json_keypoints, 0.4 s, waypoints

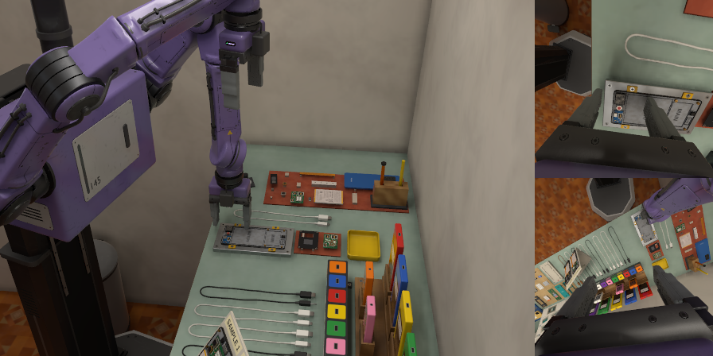R 419 59 493, 0 0 -100, 0 100 0, 94. L 305 206 40, 0 0 -100, 97 23 1, 71. Base. Camera 837 -819 955, -32 76 -56, 92 39 0
{"right": {"points": [419.4, 58.9, 613.3, 419.4, 2.0, 493.2, 419.4, 116.0, 493.4]}, "left": {"points": [304.1, 205.2, 160.4, 348.9, 215.8, 40.6, 260.4, 195.2, 40.2]}, "base": [0.0, 0.0, 0.000]}

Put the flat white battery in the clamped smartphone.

{"right": {"points": [419.4, 59.8, 613.2, 419.4, 2.9, 493.2, 419.4, 116.9, 493.2]}, "left": {"points": [366.2, 283.2, 166.1, 410.5, 270.7, 46.3, 323.0, 295.0, 45.9]}}
